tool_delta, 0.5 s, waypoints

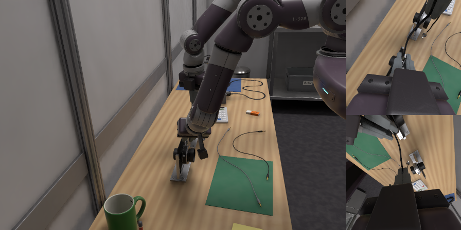R 60 426 962, 5 99 9, -83 0 55, 3. L 22 500 874, -18 70 70, 98 15 11, 12. Base. Camera 632, -2 43 90, 100 5 0

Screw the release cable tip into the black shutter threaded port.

R500500500500500500497 L501512505580499467500 B500500500
